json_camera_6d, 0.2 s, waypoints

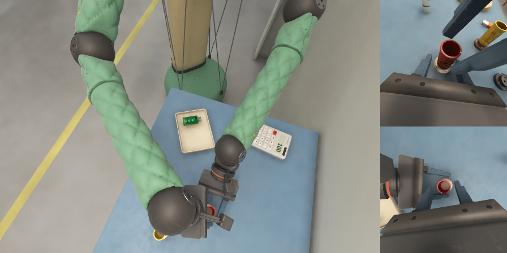R 50 237 527, 41 39 83, -4 91 -41, 52. L 55 262 582, -28 94 20, -94 -31 12, 56. Camera 654, 2 -41 -91
{"right": {"position": [0.050, 0.237, 0.527], "rotation": [0.913, -0.131, -0.386, -0.043, 0.911, -0.410], "gripper": 0.052}, "left": {"position": [0.055, 0.262, 0.582], "rotation": [-0.170, 0.156, -0.973, -0.944, -0.311, 0.115], "gripper": 0.056}}

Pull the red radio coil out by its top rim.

{"right": {"position": [0.050, 0.237, 0.527], "rotation": [0.913, -0.130, -0.386, -0.043, 0.911, -0.410], "gripper": 0.052}, "left": {"position": [0.055, 0.262, 0.583], "rotation": [-0.170, 0.156, -0.973, -0.944, -0.310, 0.115], "gripper": 0.012}}
